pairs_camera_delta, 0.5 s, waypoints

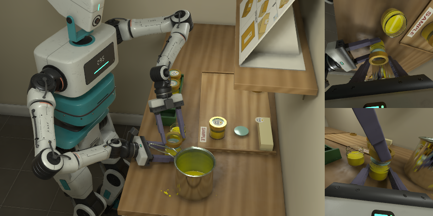R 45 181 1832, 90 10 42, 29 59 -76, 65. L 44 118 1783, 21 97 13, 93 -24 29, 70. Base. Camera 1290, -1 -79 -61

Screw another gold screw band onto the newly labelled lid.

R: position x=+0 y=+0 z=+0 rotation rx=+0.0 ry=+0.0 rz=+0.1 grip=-11 | L: position x=+0 y=+0 z=+0 grip=-10 | base forward=+0 left=+0 turn_left=+0.0
